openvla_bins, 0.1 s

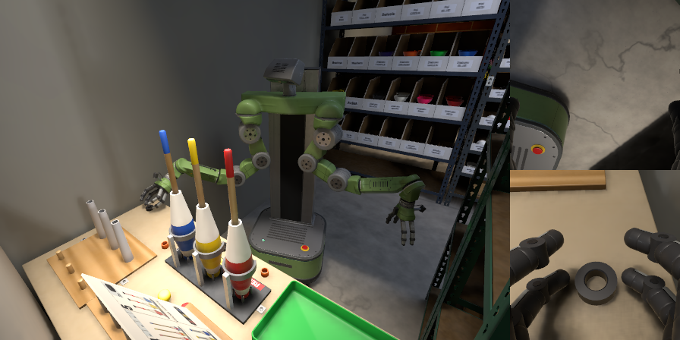R -537 166 1279, -54 73 -41, -78 -25 58, 46, tips 19 -31 146, 18 31 146, -18 31 146, -18 -30 146. L 674 286 1192, 4 89 45, 1 45 -89, 126, tips 18 74 147, 18 -74 147, -18 -74 147, -18 74 147. Base. Camera 1341, -5 -89 -45

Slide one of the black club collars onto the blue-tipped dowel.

128 129 128 128 128 128 88 128 128 128 128 129 129 128 129 129 128 127 129 128 128 128 128 128 128 255 128 128 128 128 128 128 128 128 128 128 128 128 128 128 128
